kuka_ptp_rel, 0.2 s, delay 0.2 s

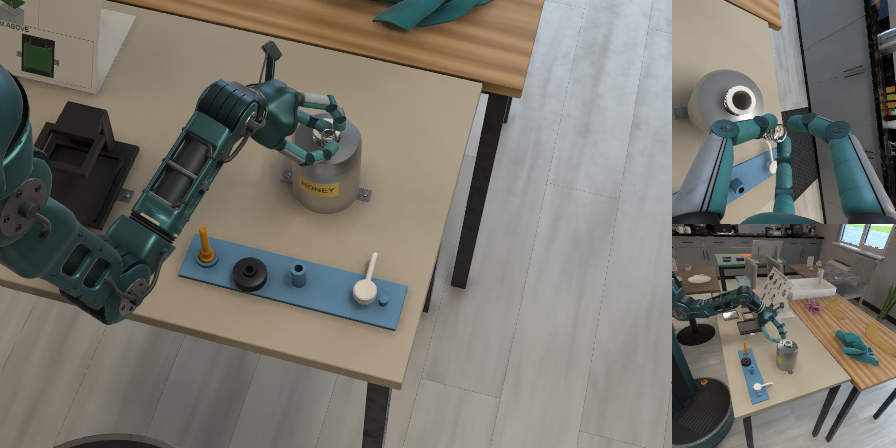R joints -25 11 101 10 -70 85, 572 165 972, 75 -21 -63, 7 -92 39, 20, tips 0 -18 152, 13 7 150, -18 11 152. Torso joints 772. Base. Camera 39 -687 2275, 29 46 -84, 85 -52 1

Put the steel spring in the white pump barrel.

PTP_REL {A1 -0.94, A2 1.73, A3 -2.67, A4 -0.61, A5 1.07, A6 0.79}
GRIP(5.0)
